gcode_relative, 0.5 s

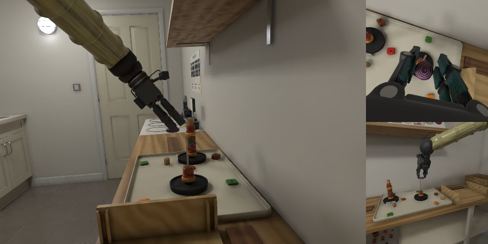R 791 -64 222, 61 -8 -79, -13 -99 0, 40. Camera 656 -752 343, 22 96 -17, 97 -24 -5

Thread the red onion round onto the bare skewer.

G91 G1 X21.5 Y-3.2 Z-1.1 A0.0 B0.0 C0.0 S38.1
